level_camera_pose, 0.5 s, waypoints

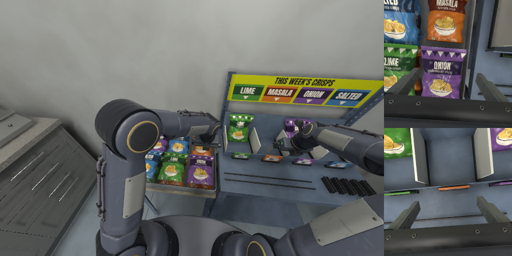R 444 531 373, 4 94 34, 99 0 -12, 110. L 70 557 404, 2 98 17, 99 0 -12, 110. Base. Camera 1542, 0 70 71, 100 0 0
R611633343504594534599500488110 L517639351502598517599500488110 B500500500

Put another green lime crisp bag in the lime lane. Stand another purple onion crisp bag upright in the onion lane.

R567642344500599510599501486110 L476654350498599484599500489110
